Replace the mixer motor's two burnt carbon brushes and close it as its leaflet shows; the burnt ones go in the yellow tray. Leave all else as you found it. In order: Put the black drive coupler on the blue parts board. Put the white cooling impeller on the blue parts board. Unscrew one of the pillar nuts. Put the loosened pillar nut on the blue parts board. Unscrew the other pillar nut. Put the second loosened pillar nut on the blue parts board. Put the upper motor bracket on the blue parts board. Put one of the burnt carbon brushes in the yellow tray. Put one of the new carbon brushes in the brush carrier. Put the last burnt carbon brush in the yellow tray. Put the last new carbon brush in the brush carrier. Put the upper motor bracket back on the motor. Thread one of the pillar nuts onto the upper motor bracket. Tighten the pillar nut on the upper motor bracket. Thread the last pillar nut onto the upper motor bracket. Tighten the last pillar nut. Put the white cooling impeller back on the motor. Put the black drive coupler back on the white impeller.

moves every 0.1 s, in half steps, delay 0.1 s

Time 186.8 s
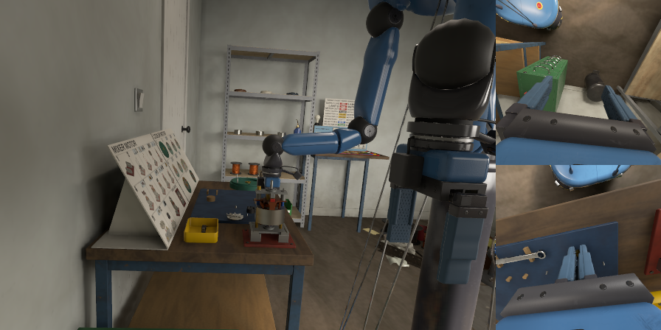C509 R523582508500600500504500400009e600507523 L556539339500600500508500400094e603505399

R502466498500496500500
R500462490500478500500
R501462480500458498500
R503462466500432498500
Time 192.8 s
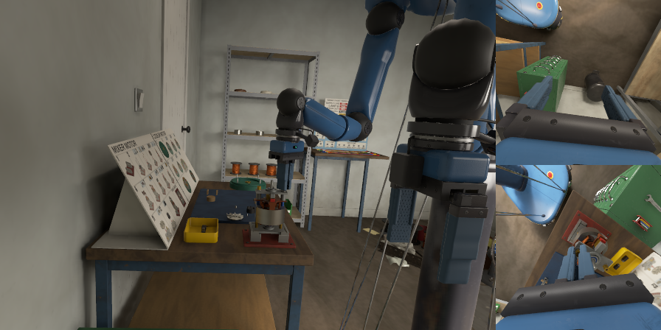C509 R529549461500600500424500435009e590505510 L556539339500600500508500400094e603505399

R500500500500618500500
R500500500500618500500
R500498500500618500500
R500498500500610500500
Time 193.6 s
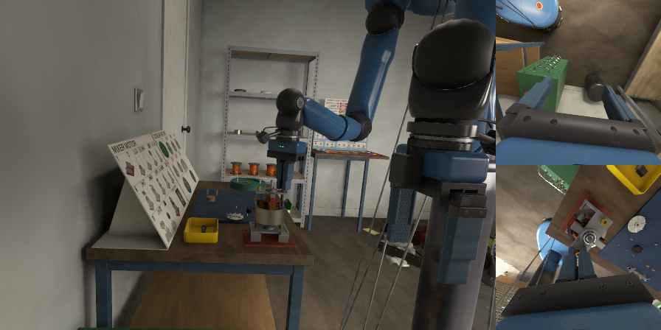C509 R529549461500600500425500566009e590505510 L556539339500600500508500400094e603505399

R500498500500500500510
R500498500500500500508
hold
hold
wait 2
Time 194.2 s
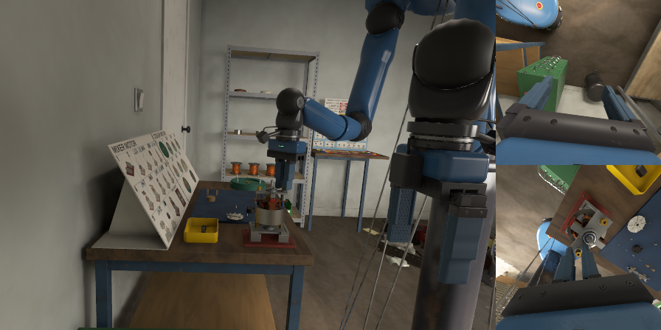C509 R529549461500600500425500566017e590504510 L556539339500600500508500400094e603505399

R502500500500492500500
R502500500500452500500
R500500500500408500500
R500500500500390500500
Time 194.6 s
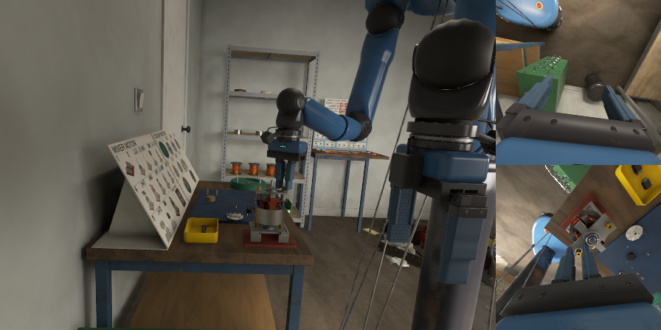C509 R529549461500600500410500545017e590505510 L556539339500600500508500400094e603505399

R500500500500386500500
R500500500500386500500
R500500502500386500500
R502500502500386500500
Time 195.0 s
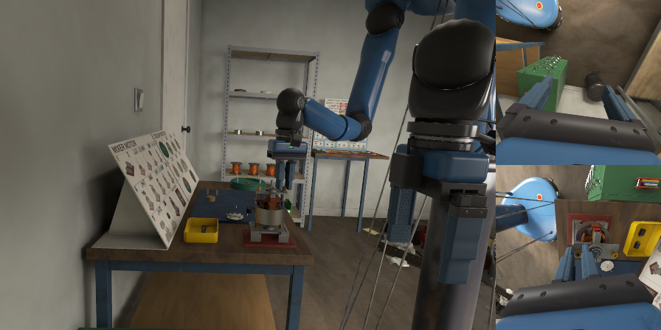C509 R529549461500600500408500461017e590505510 L556539339500600500508500400094e603505399

R502498500500386498500
R500500500500386498500
R500500500500386500500
R500500500500386500500
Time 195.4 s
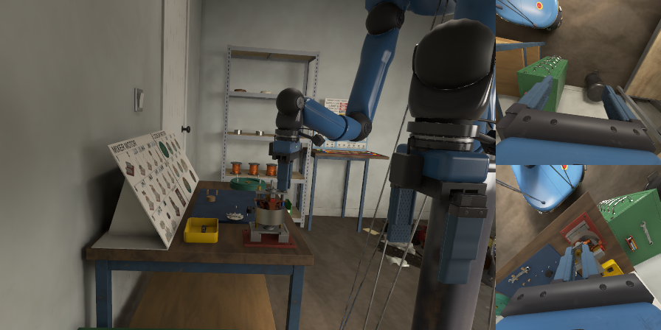C509 R529549461500600500471500404017e590505510 L556539339500600500508500400094e603505399

R500498500500386500500
R500498500500384500500
R500500500500386500500
R500500500500386500500
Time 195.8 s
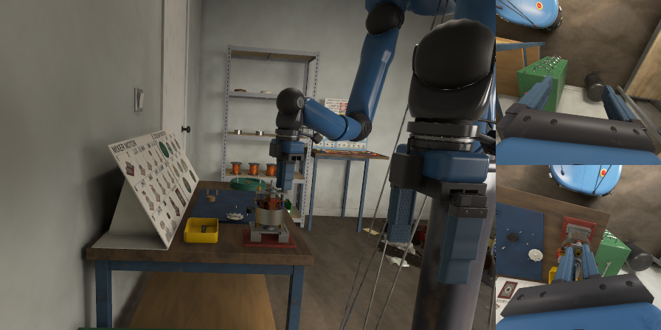C509 R529549461500600500555500416017e590505510 L556539339500600500508500400094e603505399

R500500500500386500500
R500500500500386500500
R502500500500386500500
R502498500500386500500
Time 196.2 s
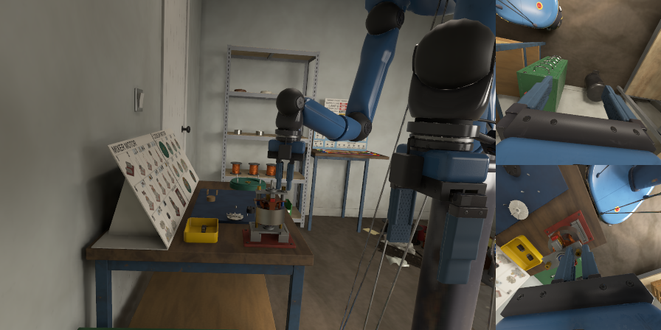C509 R529549461500600500599500488017e590505510 L556539339500600500508500400094e603505399

R500498502500384500500
R500500502500384500500
R500500500500386500500
R500500500500386500500
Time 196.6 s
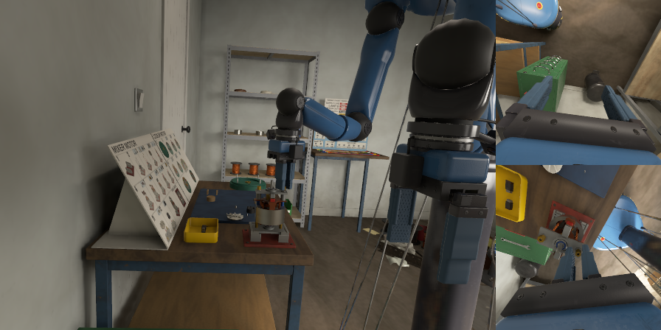C509 R529549461500600500573500569017e590505510 L556539339500600500508500400094e603505399

R500500500500394500483
R500500500500434500500
hold
hold
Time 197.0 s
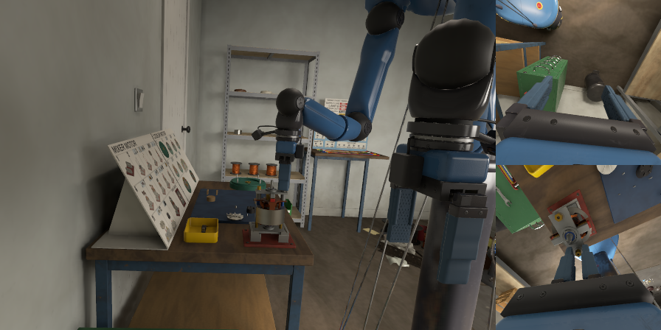C509 R529549461500600500519500598017e590504510 L556539339500600500508500400094e603505399

hold
hold
R500498500500508500500
R500498500500548500500
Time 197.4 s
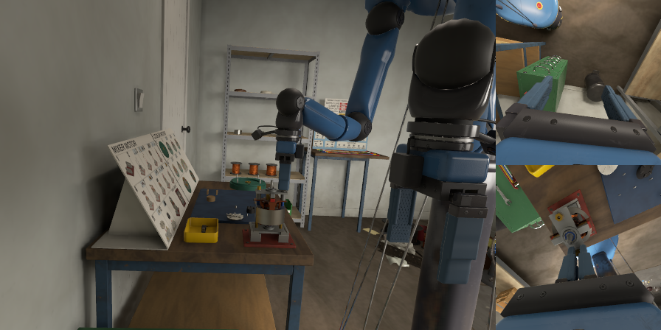C509 R529549461500600500520500598009e590504510 L556539339500600500508500400094e603505399

R500498500500592500500
R500498500500610500500
R500498500500612502500
R500498500500614502500
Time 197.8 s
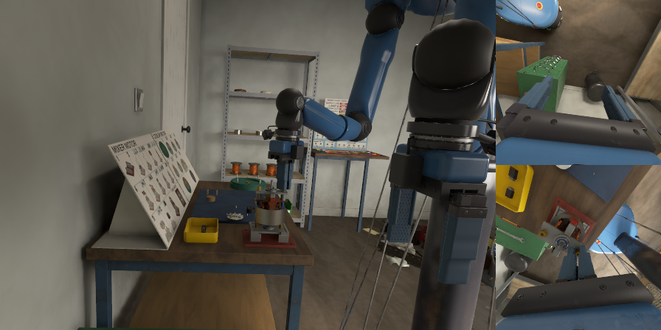C509 R529549461500600500577500564009e590505510 L556539339500600500508500400094e603505399

R500498500500616500500
R500498500500614500500
R500498500500614500500
R500498500500614500500
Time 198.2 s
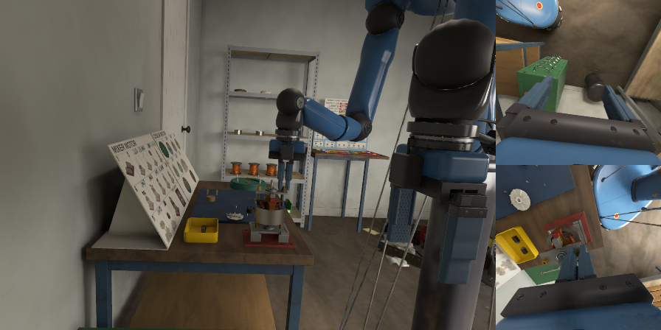C509 R529549461500600500598500482009e590505510 L556539339500600500508500400094e603505399

R500498500500614500500
R500498500500614500500
R500498500500614500500
R500498500500614500500
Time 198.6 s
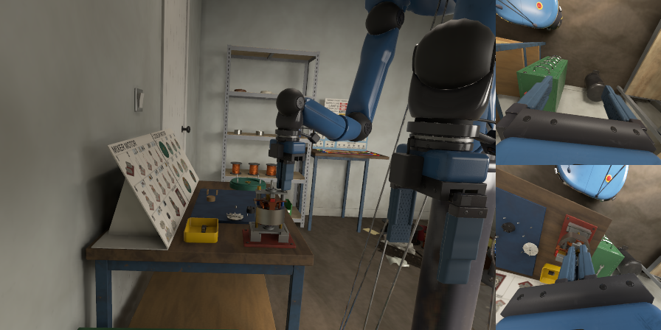C509 R529549461500600500549500413009e590505510 L556539339500600500508500400094e603505399

R500498500500614500500
R500498500500614500500
R500498500500614500500
R500498500500616500500
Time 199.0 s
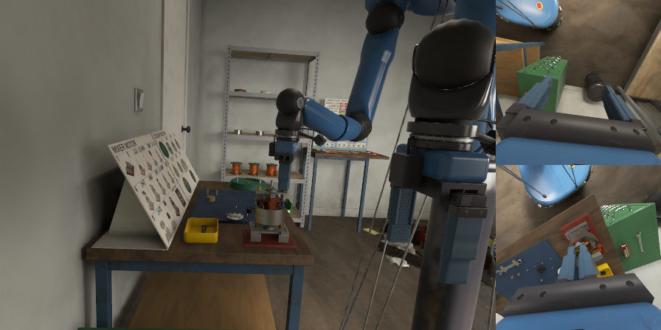C509 R529549461500600500465500406009e590505510 L556539339500600500508500400094e603505399

R500498500500614500500
R500498500500614500500
R500498500500614500500
R500498500500614500500
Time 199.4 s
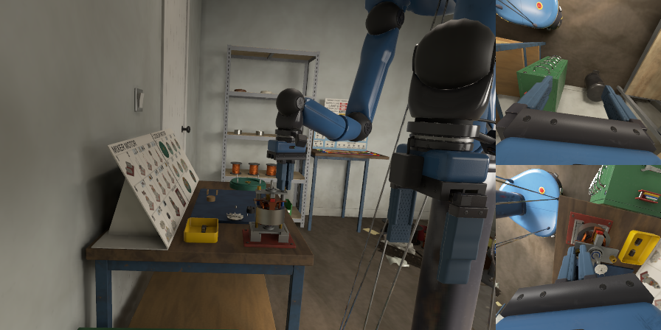C509 R529549461500600500406500467009e590505510 L556539339500600500508500400094e603505399

R500498500500614500500
R500498500500616500500
R500498500500606500510
R500498500500566500508
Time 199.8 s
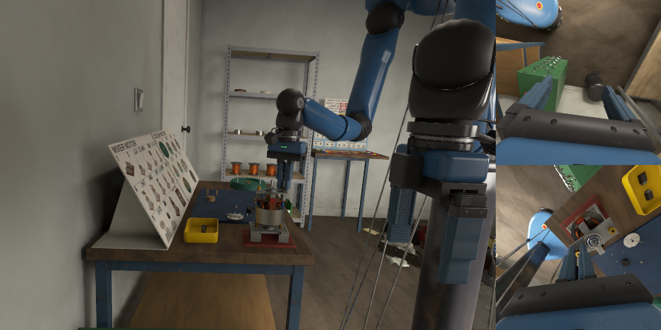C509 R529549461500600500413500550009e590505510 L556539339500600500508500400094e603505399

R500498500500524500500
hold
hold
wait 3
R502500500500452500500
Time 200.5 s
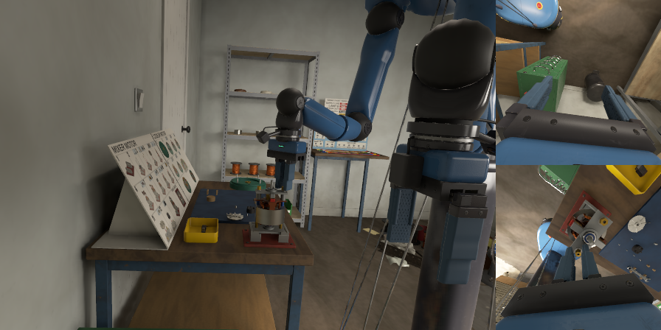C509 R529549461500600500425500566017e590505510 L556539339500600500508500400094e603505399

R502500500500402500500
R500498500500386500500
R500498500500386500500
R500500500500386500500
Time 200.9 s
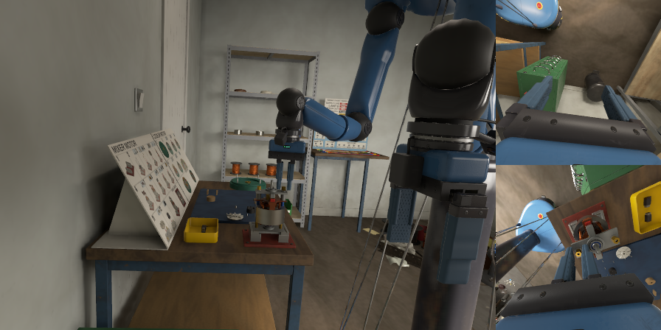C509 R529549461500600500400500503017e590505510 L556539339500600500508500400094e603505399

R500500500500386500500
R500500502500386500500
R500498502500386500500
R502500500500386500500
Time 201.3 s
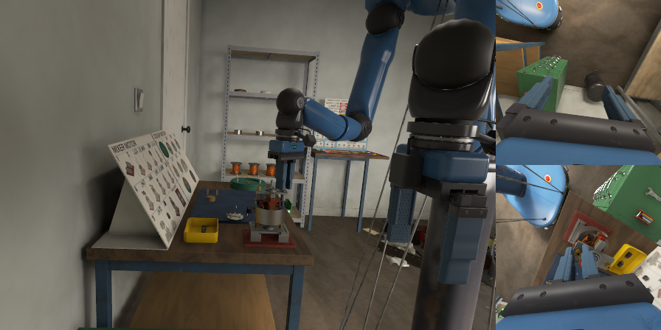C509 R529549461500600500433500426017e590505510 L556539339500600500508500400094e603505399

R502500500500386500500
R500500500500386500500
R500500500500386500500
R500500500500386500500
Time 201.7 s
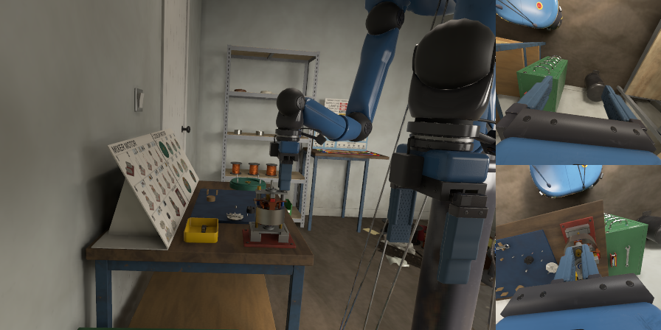C509 R529549461500600500514500401017e590505510 L556539339500600500508500400094e603505399

R500498500500386500500
R500498500500384500500
R500500500500384500500
R500500500500386500500
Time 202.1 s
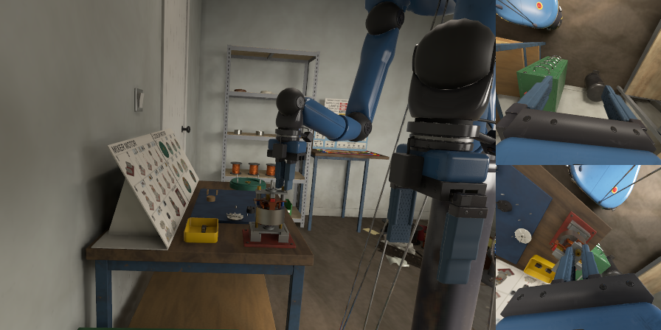C509 R529549461500600500585500448017e590505510 L556539339500600500508500400094e603505399

R500498500500386500500
R500498500500386500500
R500500500500386502500
R500500500500386502500
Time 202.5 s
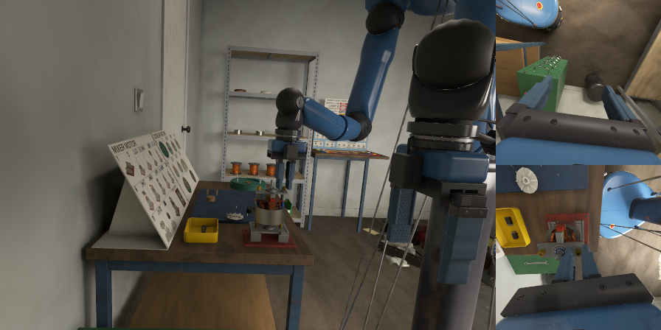C509 R529549461500600500595500531017e590504510 L556539339500600500508500400094e603505399

R502500500500386500500
R500500500500386500500
R500500500500394500483
R500498502500434500500
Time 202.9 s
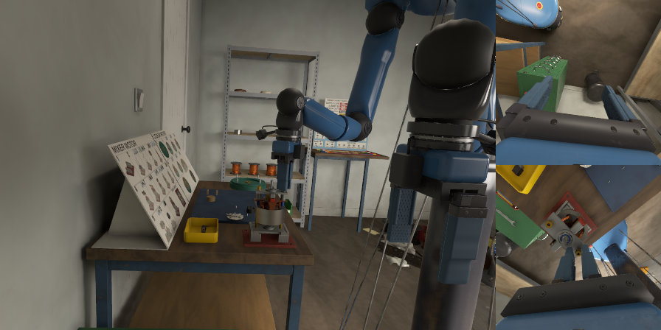C509 R529549461500600500538500592017e590505510 L556539339500600500508500400094e603505399

R500498500500476500500
R500500500
hold
hold
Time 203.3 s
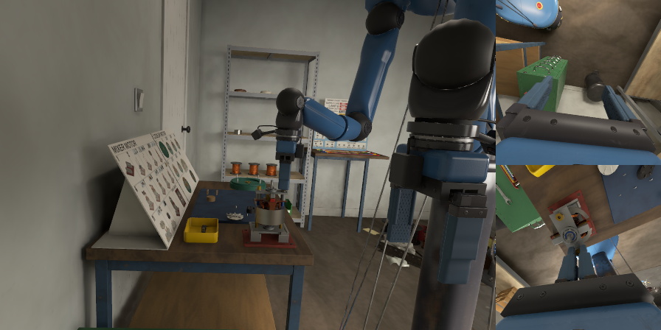C509 R529549461500600500519500598009e590505510 L556539339500600500508500400094e603505399

R500500500500508500500
R500500500500548500500
R500500500500592500500
R500500500500612500500
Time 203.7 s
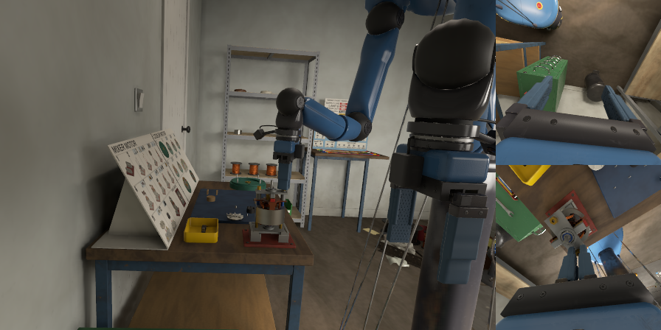C509 R529549461500600500543500590009e590505510 L556539339500600500508500400094e603505399

R500500500500614500500
R500500500500614500500
R500500500500614500500
R500500500500614500500
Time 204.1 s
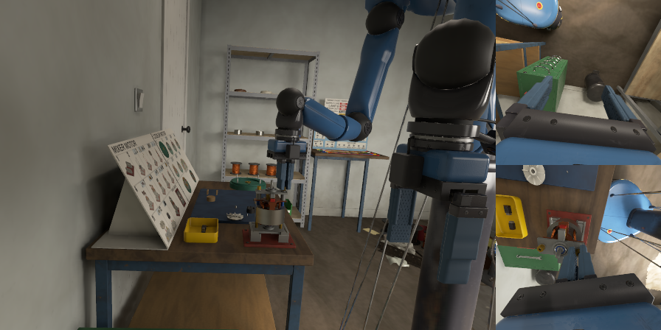C509 R529549461500600500597500525009e590505510 L556539339500600500508500400094e603505399

R500500500500614500500
R500500500500614500500
R500500500500616500500
R500500500500614500500
